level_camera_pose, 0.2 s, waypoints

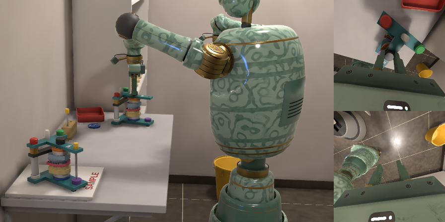R 259 445 2355, 0 100 -2, 16 2 99, 40. L -123 495 2016, 1 100 -1, -9 1 100, 26. Base. Camera 1486, 1 28 96, 100 -3 0
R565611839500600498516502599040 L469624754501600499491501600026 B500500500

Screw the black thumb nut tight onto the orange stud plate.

L469625754501600500491501600000
